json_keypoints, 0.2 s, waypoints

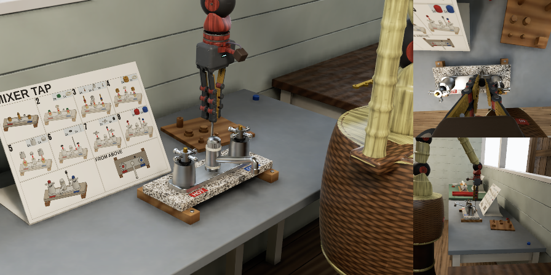R 434 242 185, 0 0 -100, 18 -98 0, 15. Base. Camera -808 1242 810, 72 -57 -40, -60 -80 4
{"arm": {"points": [434.7, 243.0, 304.7, 431.3, 259.8, 184.6, 437.7, 225.2, 184.7]}, "base": [0.0, 0.0, 0.000]}

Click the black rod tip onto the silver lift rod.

{"arm": {"points": [434.7, 243.0, 308.7, 432.5, 252.2, 188.7, 436.2, 232.6, 188.8]}, "base": [0.0, 0.2, 0.000]}
